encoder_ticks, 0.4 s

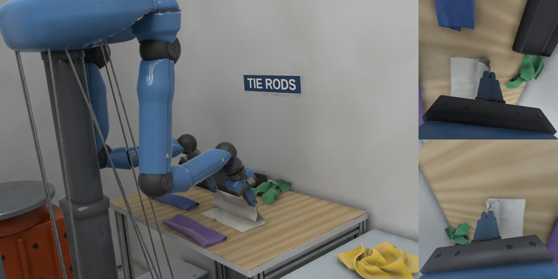R joints -13 -18 114 -6 -70 -77, 418 -163 951, 45 0 -89, -89 0 -45, 2. L joints -30 -11 108 -14 -74 -59, 429 71 951, 46 0 -89, 89 0 46, 2. Torso joints 846. Base. Camera -647 -1380 1544, 58 78 -22, 79 -61 -9
1906,1845,3346,1981,1251,1177,2,1705,1922,3279,1892,1210,1378,2,846,0,0,2048

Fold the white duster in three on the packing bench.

1875,1772,3339,1940,1389,1232,0,1653,1860,3277,1825,1313,1466,0,846,0,0,2048
